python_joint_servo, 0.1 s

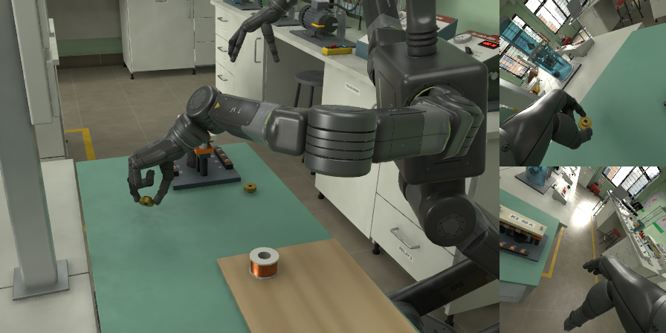R joints 13 124 23 126 105 -61 49, 415 -286 219, 0 0 -100, 100 0 0, 96, tips 15 -12 123, 21 106 124, 4 106 125, -13 107 122, -28 104 102. L joints 115 45 -106 100 57 -63 64, 627 219 58, 12 11 -99, -99 1 -12, 12, tips 15 -28 124, 16 -66 125, 7 -45 66, -10 -41 59, -21 -41 54. Torso joints 172. Base. Camera 436 1139 556, -1 -91 -42, -100 0 2
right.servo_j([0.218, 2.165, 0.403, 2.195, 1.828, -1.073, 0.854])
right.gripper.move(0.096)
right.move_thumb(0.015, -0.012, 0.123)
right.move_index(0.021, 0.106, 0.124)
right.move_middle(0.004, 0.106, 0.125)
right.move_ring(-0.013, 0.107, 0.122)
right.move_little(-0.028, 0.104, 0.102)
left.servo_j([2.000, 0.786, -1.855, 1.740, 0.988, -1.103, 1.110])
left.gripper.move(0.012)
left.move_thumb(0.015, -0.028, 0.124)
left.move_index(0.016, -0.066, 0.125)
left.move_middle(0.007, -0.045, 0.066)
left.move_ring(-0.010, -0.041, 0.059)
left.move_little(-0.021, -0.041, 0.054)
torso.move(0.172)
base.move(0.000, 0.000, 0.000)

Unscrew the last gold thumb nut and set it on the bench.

right.servo_j([0.219, 2.165, 0.403, 2.195, 1.828, -1.073, 0.853])
left.servo_j([2.029, 0.740, -1.892, 1.758, 0.949, -1.189, 1.038])
left.gripper.move(0.000)
left.move_thumb(0.016, -0.033, 0.123)
left.move_index(0.015, -0.061, 0.124)
